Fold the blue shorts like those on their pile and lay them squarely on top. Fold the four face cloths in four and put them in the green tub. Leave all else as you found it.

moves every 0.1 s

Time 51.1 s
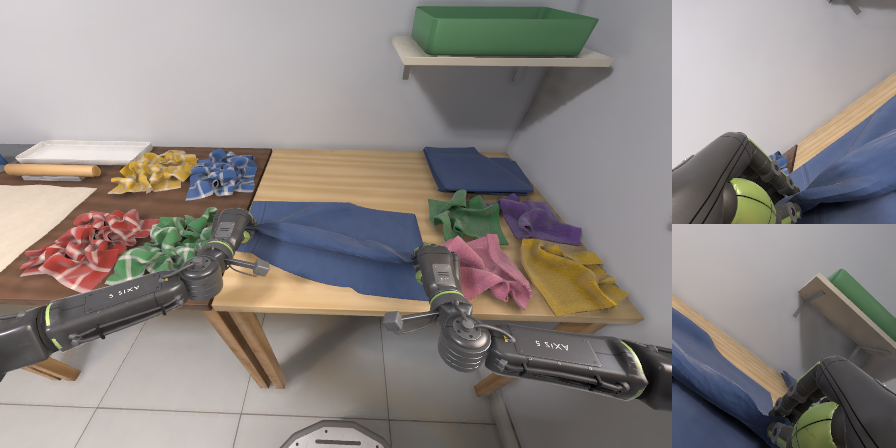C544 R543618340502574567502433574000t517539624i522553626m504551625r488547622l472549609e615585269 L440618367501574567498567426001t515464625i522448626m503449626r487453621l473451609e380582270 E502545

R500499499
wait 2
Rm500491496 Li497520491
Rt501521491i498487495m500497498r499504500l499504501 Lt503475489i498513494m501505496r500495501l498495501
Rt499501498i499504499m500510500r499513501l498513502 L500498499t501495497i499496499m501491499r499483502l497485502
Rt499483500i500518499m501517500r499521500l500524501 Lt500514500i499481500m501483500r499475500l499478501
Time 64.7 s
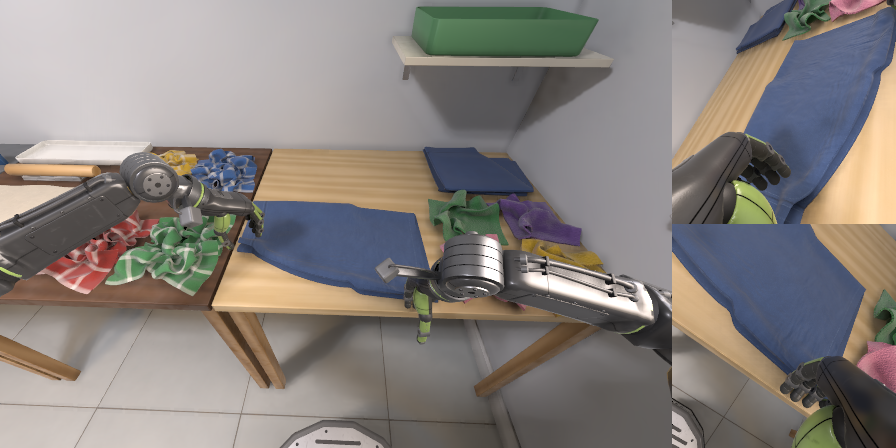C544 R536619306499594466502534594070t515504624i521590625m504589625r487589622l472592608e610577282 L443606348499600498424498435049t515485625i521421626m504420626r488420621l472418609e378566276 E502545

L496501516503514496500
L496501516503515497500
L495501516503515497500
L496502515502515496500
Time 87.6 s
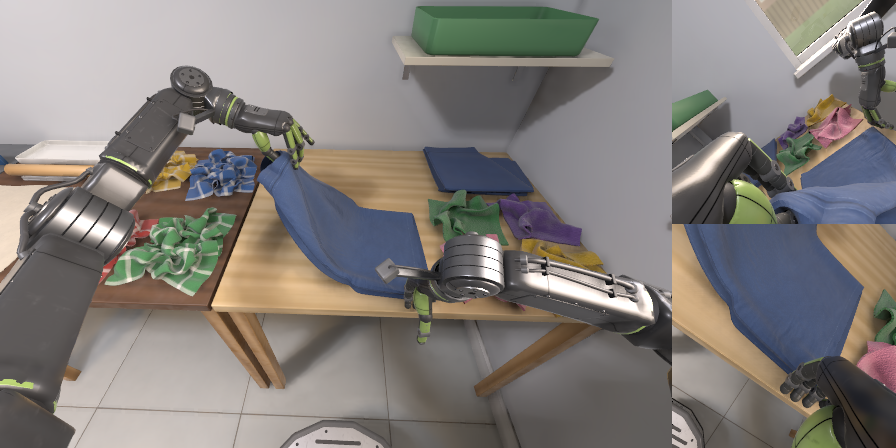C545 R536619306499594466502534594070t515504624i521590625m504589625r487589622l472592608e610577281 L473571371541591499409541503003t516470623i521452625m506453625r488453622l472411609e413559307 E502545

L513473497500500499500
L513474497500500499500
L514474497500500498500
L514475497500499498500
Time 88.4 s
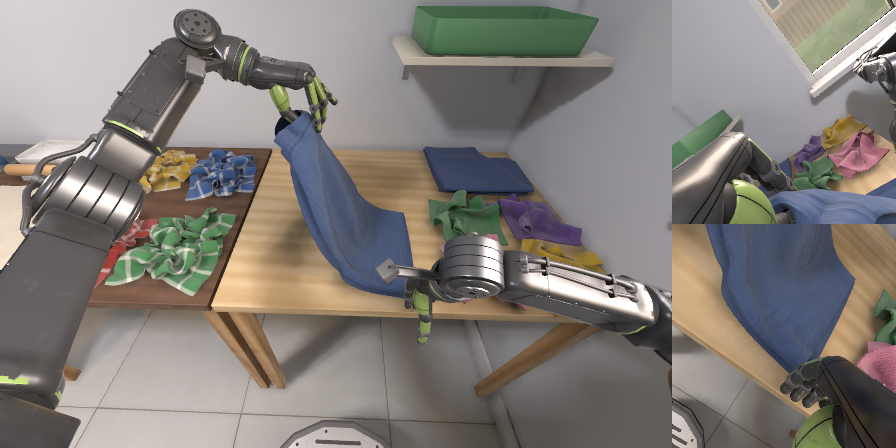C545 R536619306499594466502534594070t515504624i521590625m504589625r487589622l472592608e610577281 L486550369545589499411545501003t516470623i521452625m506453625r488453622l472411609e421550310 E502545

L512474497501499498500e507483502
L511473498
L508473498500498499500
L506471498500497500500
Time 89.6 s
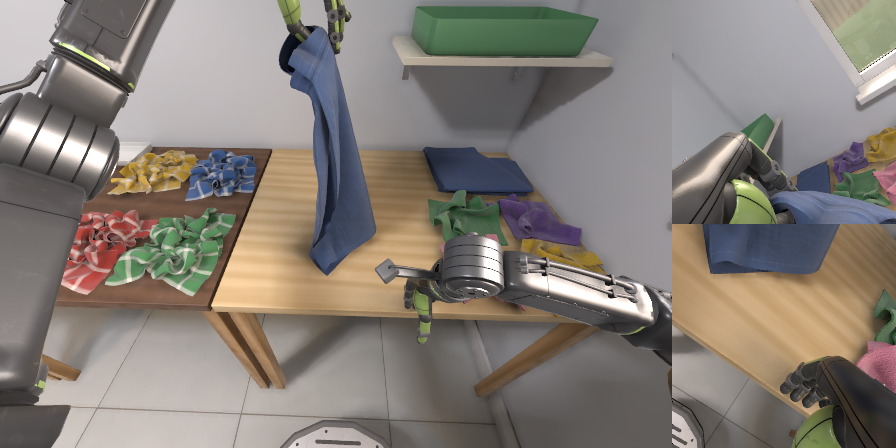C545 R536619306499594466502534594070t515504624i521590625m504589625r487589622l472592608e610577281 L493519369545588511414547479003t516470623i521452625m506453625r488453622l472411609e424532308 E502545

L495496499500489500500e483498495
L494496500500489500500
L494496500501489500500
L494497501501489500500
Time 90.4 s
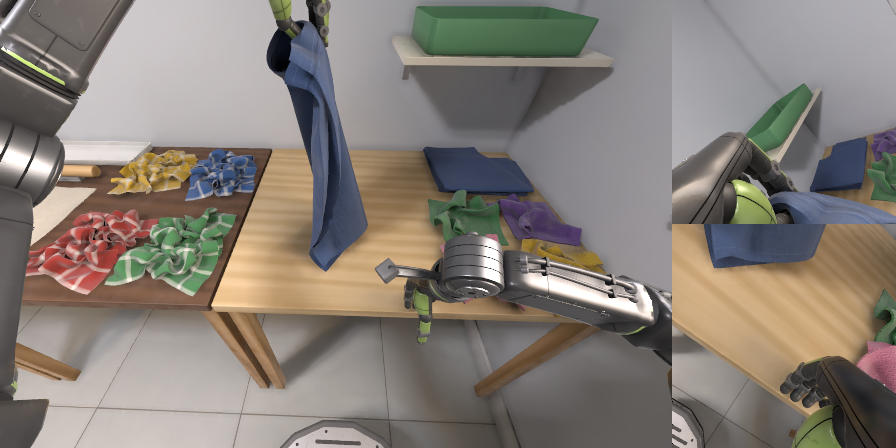C545 R536619306499594466502534594070t515504624i521590625m504589625r487589622l472592608e610577281 L488517372539588526427547451003t515470623i521452625m506452626r488453622l472411609e412531304 E502545

L492497502500488500500
L493497502500488500500
L494498501500488501500
L494498501500488501500
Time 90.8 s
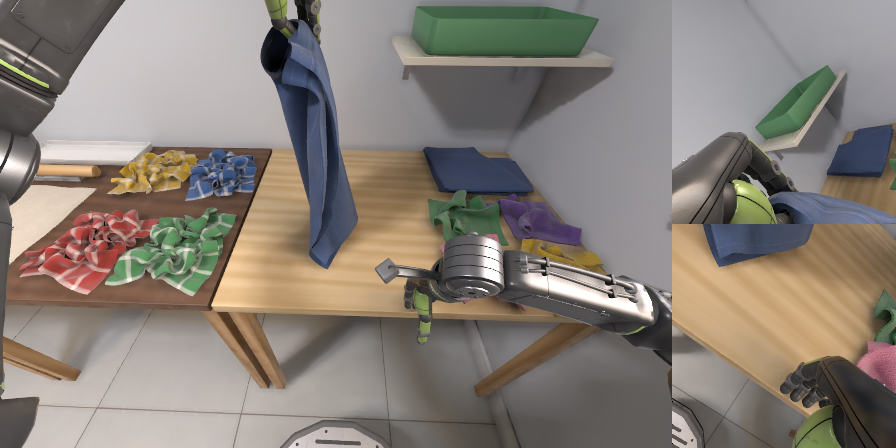C545 R536619306499594466502534594070t515504624i521590625m504589625r487589622l472592608e610577281 L485517373533589533437547438003t514470623i521452625m507452626r488453622l472411609e408529301 E502545

L495498501501488500500
L496498501501489500500
L496498501500489500500
L497498501500488500500
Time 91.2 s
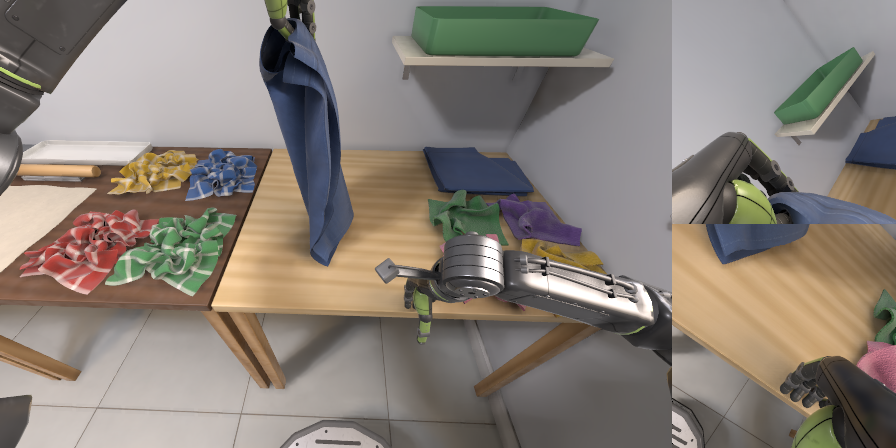C545 R536619306499594466502534594070t515504624i521590625m504589625r487589622l472592608e610577281 L483517375527588538448547428002t514470623i521452625m507452626r488453622l472411609e407527300 E502545

L497499501500488500500e501491497
L497498501500489500500
L497498501500489500500
L498498501500489501500
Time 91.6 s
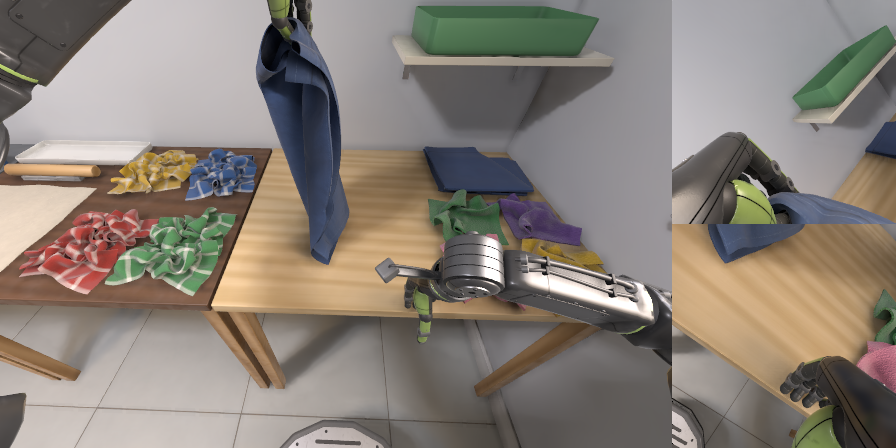C545 R536619306499594466502534594070t515504624i521590625m504589625r487589622l472592608e610577281 L481517376521588542461547421002t514470623i521452625m507452626r488453622l472411609e407523299 E502545

L498498501500489501500
L498498501500488500500
L498498501501488500500
L498498501501489500500
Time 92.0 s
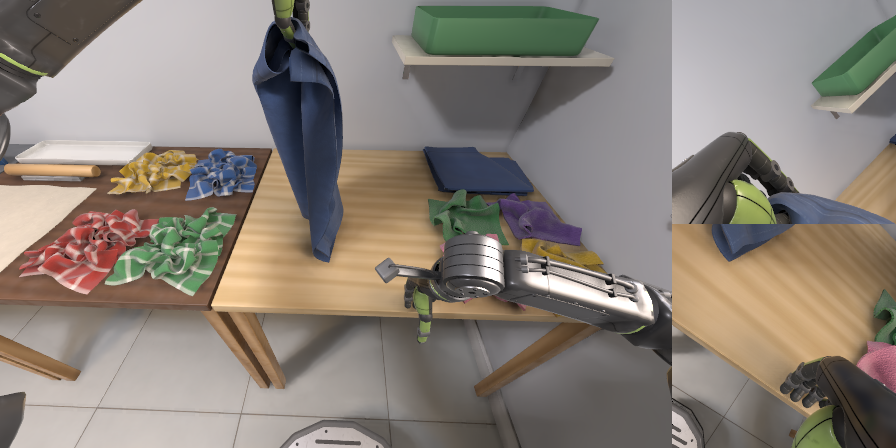C545 R536619306499594466502534594070t515504624i521590625m504589625r487589622l472592608e610577281 L480517377513588545476547415002t513470623i521452625m507452626r488453622l472411609e409520299 E502545

L498498501500489500500
L498498501500488501500
L498498501500489501500e510490500
L499498501500489500500
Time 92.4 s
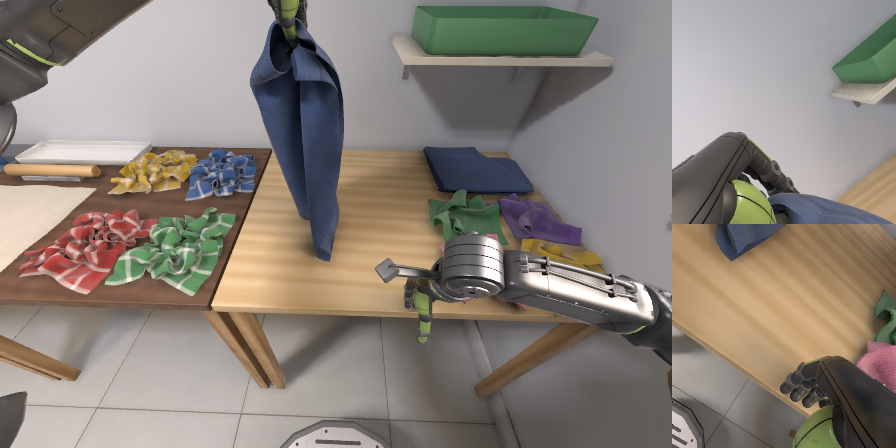C545 R536619306499594466502534594070t515504624i521590625m504589625r487589622l472592608e610577281 L479517378505588547490547412002t513470623i521453625m507452626r488453622l472411609e413517299 E502545

L499498501500491500500
L499499500500494500500
L499499500500496500500
L499498499
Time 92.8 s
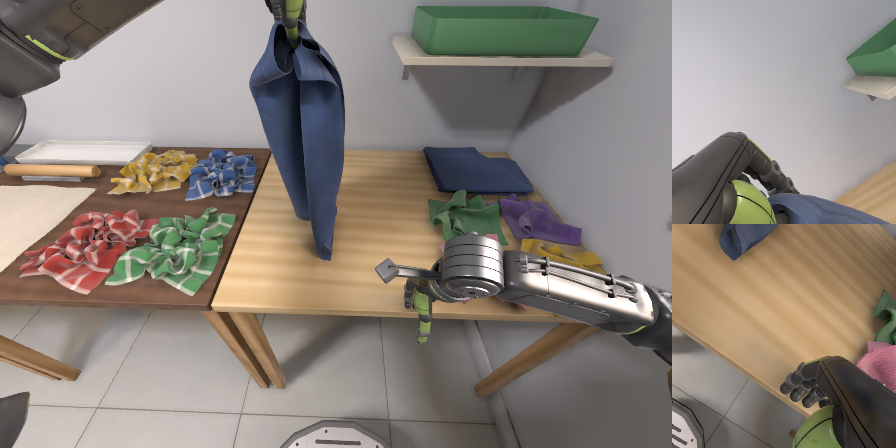C545 R536619306499594466502534594070t515504624i521590625m504589625r487589622l472592608e610577281 L479517379501588547498547412002t513470623i521453625m507452626r488453622l472411609e416516300 E502545

hold
hold
hold
hold
hold
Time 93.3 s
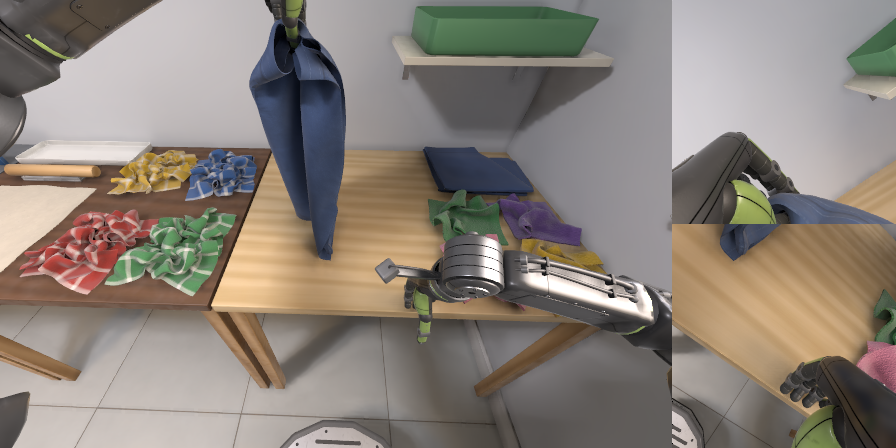C545 R536619306499594466502534594070t515504624i521590625m504589625r487589622l472592608e610577281 L479517379501588547498547412002t513470623i521453625m507452626r488453622l472411609e416515300 E502545

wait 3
L499499499
hold
hold
L499498498
hold
E500497
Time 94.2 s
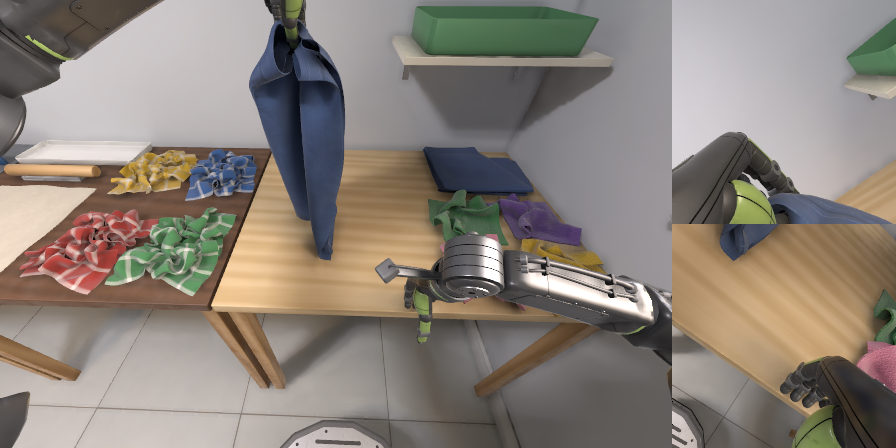C544 R536619306499594466502534594070t515504624i521590625m504589625r487589622l472592608e610577281 L479517379501588547498547412002t513470623i521453625m507452626r488453622l472411609e416516300 E502545

E500480
E500459
E500446
E500455
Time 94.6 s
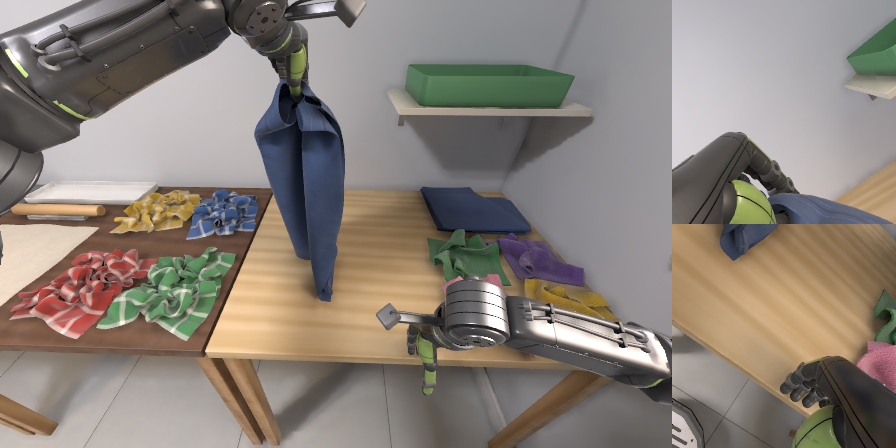C535 R536623304499594466502534594070t515504624i521590625m504589625r487589622l472592608e610580279 L479521377501588547498547412002t513470623i521453625m507452626r488453622l472411609e416519298 E502536

hold
hold
hold
hold
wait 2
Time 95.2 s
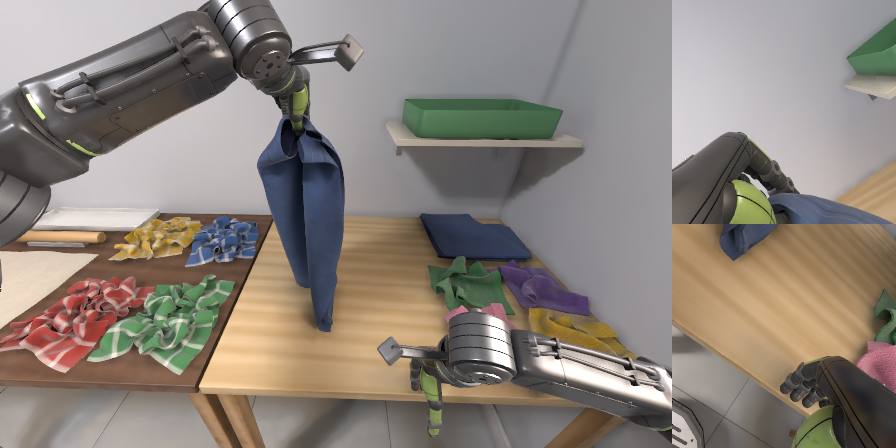C532 R536624304499594466502534594070t515504624i521590625m504589625r487589622l472592608e610582278 L479522376501588547498547412002t513470623i521453625m507452626r488453622l472411609e416521297 E502532

L500494498500498500500
L500489498499496500500
L500484499499494500500
L500482499498493500500
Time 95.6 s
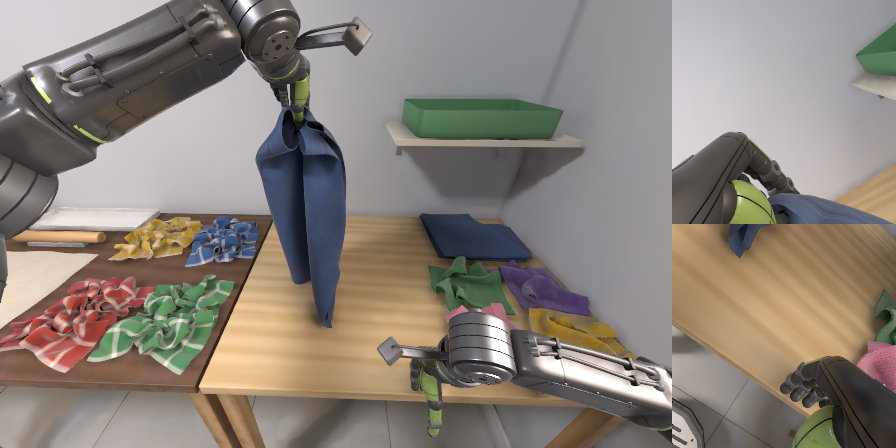C532 R536624304499594466502534594070t515504624i521590625m504589625r487589622l472592608e610582278 L479518376498589545504545411002t513470623i521453624m507452626r488453622l472411609e420518297 E502532

L500485499498492500500
L500489499499492500500
L499493499499492500500
L498495499498491500500
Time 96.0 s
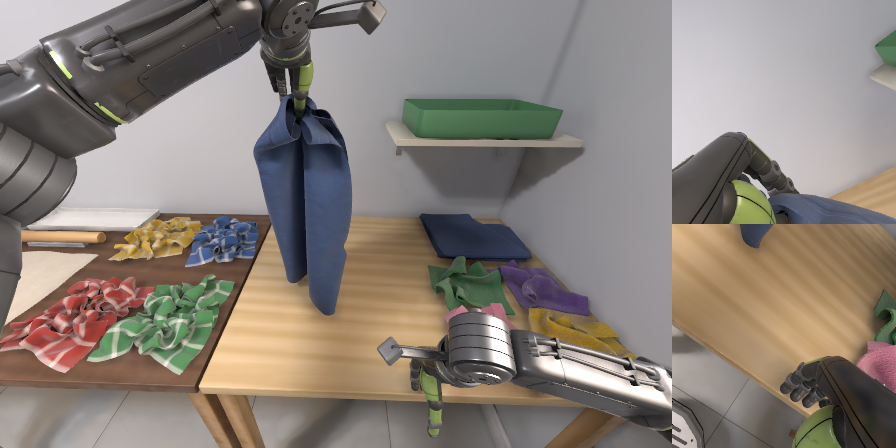C532 R536624304499594466502534594070t515504624i521590625m504589625r487589622l472592608e610582278 L479515376493591542514542411002t513470623i521453624m507452626r488453622l472411609e426514297 E502532

L498495499498491500500
L498496499499492500500
L497497499499492500500
L497497499498491499500
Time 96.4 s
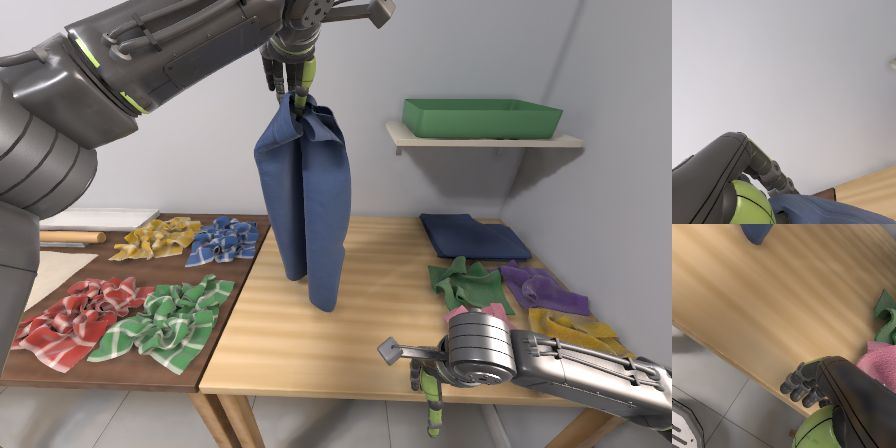C532 R536624304499594466502534594070t515504624i521590625m504589625r487589622l472592608e610582278 L478514377488592538526540412002t512470623i521453624m507452626r488453622l472411609e432512297 E502532

L496497499498491499500
L496497498498492500500
L496498498499494500500
L497498499500496500500
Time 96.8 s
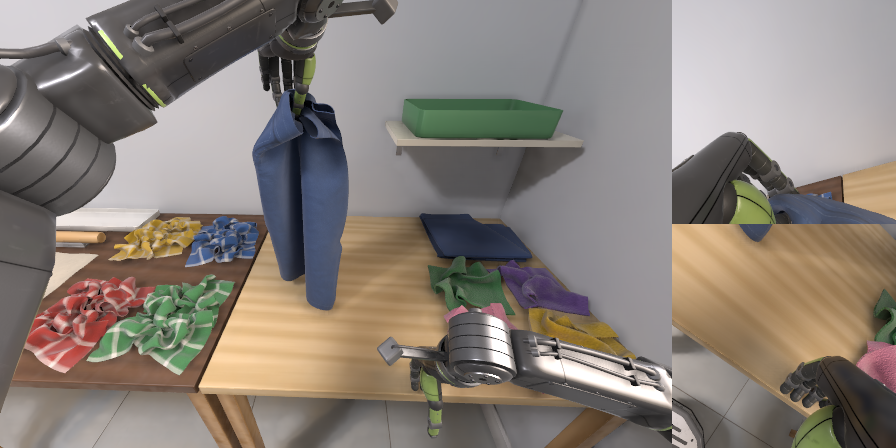C532 R536624304499594466502534594070t515504624i521590625m504589625r487589622l472592608e610582278 L477514376485593535535538414002t512470623i521453624m507452626r488453622l472411609e437511297 E502532

L498498499500497500500
hold
hold
hold
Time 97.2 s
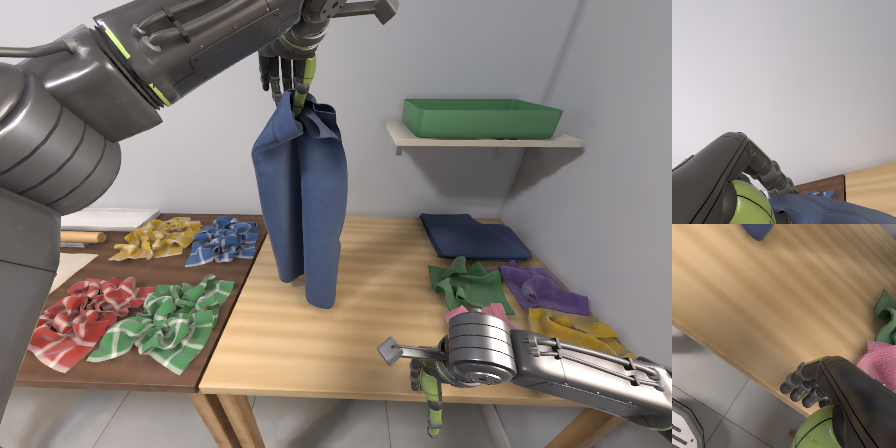C532 R536624304499594466502534594070t515504624i521590625m504589625r487589622l472592608e610582278 L477513376484593534537538415002t512470623i521453624m507452626r488453622l472411609e438511297 E502532

hold
hold
hold
hold
